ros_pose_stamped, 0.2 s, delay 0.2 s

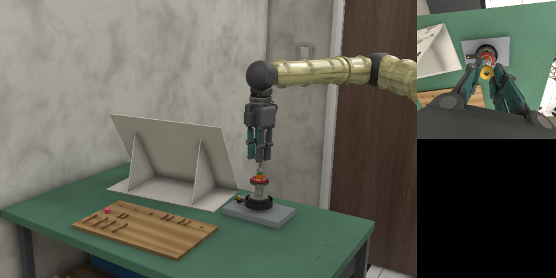R 509 -488 200, -1 -1 -100, -60 80 0, 25. Base. Camera 602 861 614, 4 -96 -27, -100 -4 0
pose: {position: {x: 0.5087, y: -0.4882, z: 0.1996}, orientation: {x: 0.314, y: -0.949, z: 0.002, w: 0.007}}
gripper: {position: 0.0246}
base: {forward: 0.0000, left: 0.0000, turn_left: 0.000}

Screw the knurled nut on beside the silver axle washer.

pose: {position: {x: 0.5049, y: -0.4925, z: 0.1915}, orientation: {x: 0.314, y: -0.949, z: 0.003, w: 0.010}}
gripper: {position: 0.0190}
base: {forward: 0.0001, left: 0.0000, turn_left: 0.001}
